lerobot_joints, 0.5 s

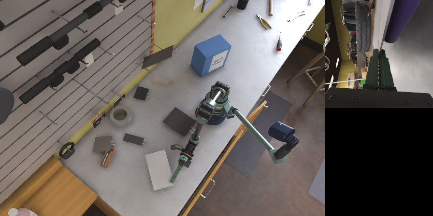R joints -44 58 124 -76 -90, 365 356 48, 69 67 -27, -19 -18 -96, 1. Camera 598 712 1448, -18 -48 -86, -96 26 6
{"j1.pos": -44.3, "j2.pos": 57.9, "j3.pos": 123.9, "j4.pos": -76.3, "j5.pos": -89.9, "grip.pos": 2}

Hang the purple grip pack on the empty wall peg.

{"j1.pos": -44.3, "j2.pos": 51.4, "j3.pos": 128.4, "j4.pos": -74.7, "j5.pos": -87.5, "grip.pos": 0}
